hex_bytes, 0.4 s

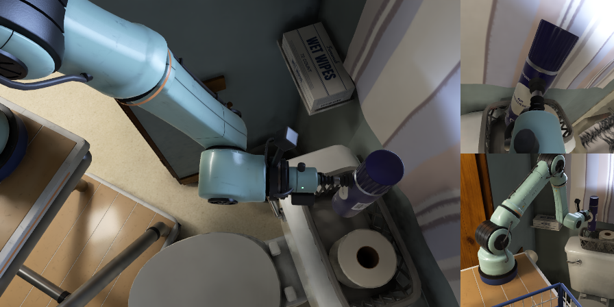R 147 547 160, 100 0 -5, -5 -58 -81, 0. Camera 1598, -7 93 36, 100 8 0

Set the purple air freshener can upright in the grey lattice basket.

71A760800801800800FFF
